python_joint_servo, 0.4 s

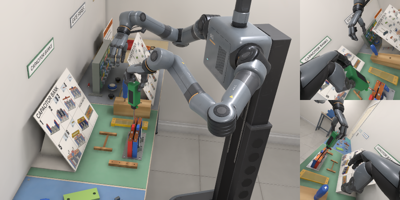R joints 5 55 10 124 88 -76 -25, 502 -266 301, 11 18 -98, 56 80 21, 59, tips 17 9 124, 27 84 125, 6 84 125, -13 40 66. L joints 50 54 -54 134 48 -62 37, 478 -22 302, 9 -12 -99, -63 76 -15, 35, tips 11 -20 123, 26 -72 124, 6 -73 125, -14 -43 56. Torso joints 803. Base. Camera 799 1282 1056, -25 -82 -52, -97 25 6
right.servo_j([0.080, 0.964, 0.177, 2.167, 1.544, -1.321, -0.429])
right.gripper.move(0.059)
right.move_thumb(0.017, 0.009, 0.124)
right.move_index(0.027, 0.084, 0.125)
right.move_middle(0.006, 0.084, 0.125)
right.move_ring(-0.013, 0.040, 0.066)
left.servo_j([0.866, 0.939, -0.936, 2.340, 0.843, -1.091, 0.649])
left.gripper.move(0.035)
left.move_thumb(0.011, -0.020, 0.123)
left.move_index(0.026, -0.072, 0.124)
left.move_middle(0.006, -0.073, 0.125)
left.move_ring(-0.014, -0.043, 0.056)
torso.move(0.803)
base.move(0.000, 0.000, 0.000)

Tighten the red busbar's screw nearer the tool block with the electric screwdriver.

right.servo_j([0.076, 0.963, 0.179, 2.170, 1.543, -1.320, -0.430])
right.move_thumb(0.017, 0.008, 0.123)
right.move_index(0.027, 0.085, 0.125)
left.servo_j([0.878, 0.933, -0.934, 2.346, 0.837, -1.118, 0.675])
left.gripper.move(0.020)
left.move_thumb(0.015, -0.064, 0.105)
left.move_index(0.025, -0.049, 0.118)
left.move_middle(0.006, -0.051, 0.117)
left.move_ring(-0.013, -0.043, 0.056)
